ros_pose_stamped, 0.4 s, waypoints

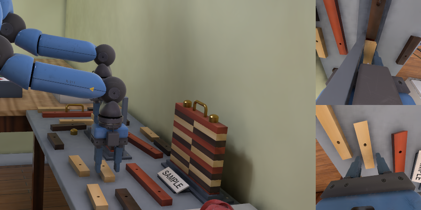R 459 -276 30, 0 0 -100, 100 -4 0, 44. L 527 40 81, 3 0 -100, -100 -1 -3, 29. Base. Camera 84 -1489 520, 38 90 -23, 93 -37 9
right_pose: {position: {x: 0.4591, y: -0.2762, z: 0.0304}, orientation: {x: -0.721, y: -0.693, z: 0.000, w: 0.000}}
right_gripper: {position: 0.0440}
left_pose: {position: {x: 0.5266, y: 0.0395, z: 0.0806}, orientation: {x: -0.711, y: 0.703, z: -0.009, w: 0.011}}
left_gripper: {position: 0.0290}
base: {forward: 0.0000, left: 0.0000, turn_left: 0.000}

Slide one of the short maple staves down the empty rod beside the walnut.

right_pose: {position: {x: 0.4594, y: -0.2760, z: 0.0197}, orientation: {x: -0.721, y: -0.693, z: -0.001, w: 0.000}}
left_pose: {position: {x: 0.5266, y: 0.0396, z: 0.0475}, orientation: {x: -0.711, y: 0.703, z: -0.010, w: 0.015}}
left_gripper: {position: 0.0009}
base: {forward: -0.0001, left: 0.0001, turn_left: 0.000}
